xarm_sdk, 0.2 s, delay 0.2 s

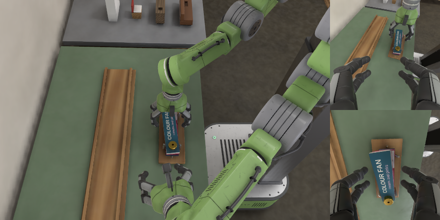R 427 131 73, 0 0 -100, -100 2 0, 76, tips 19 -46 147, 18 46 147, -18 46 147, -18 -46 147. L 458 383 201, 17 -69 -70, -97 -24 0, 67, tips 18 42 147, 18 -41 147, -18 -42 147, -18 42 146. Base. Camera 476 651 931, -3 -55 -84, -100 2 3
right.set_servo_cartesian([426.9, 130.8, 73.0, 180.0, 0.0, -91.2])
right.set_gripper_position(510)
right.move_thumb(18.6, -45.8, 146.8)
right.move_index(18.4, 45.9, 146.7)
right.move_middle(-18.4, 45.8, 146.7)
right.move_ring(-18.4, -45.8, 146.8)
left.set_servo_cartesian([457.9, 383.1, 200.6, 179.8, -45.3, -76.2])
left.set_gripper_position(453)
left.move_thumb(18.4, 41.8, 146.8)
left.move_index(18.4, -41.4, 146.7)
left.move_middle(-18.4, -41.8, 146.5)
left.move_ring(-18.4, 41.6, 146.5)
base.move(0.0, 0.0, 0.0)

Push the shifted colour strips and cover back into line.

right.set_servo_cartesian([427.4, 131.0, 61.1, 180.0, 0.0, -91.1])
right.set_gripper_position(512)
right.move_thumb(18.6, -45.4, 146.8)
right.move_index(18.4, 45.4, 146.6)
right.move_middle(-18.4, 45.4, 146.6)
right.move_ring(-18.4, -45.4, 146.8)
left.set_servo_cartesian([458.0, 383.3, 200.5, 179.7, -45.3, -76.1])
left.set_gripper_position(456)
left.move_thumb(18.4, 41.9, 146.8)
left.move_index(18.4, -41.7, 146.7)
left.move_middle(-18.4, -42.1, 146.5)
left.move_ring(-18.4, 42.0, 146.5)
base.move(0.1, 0.0, 0.0)
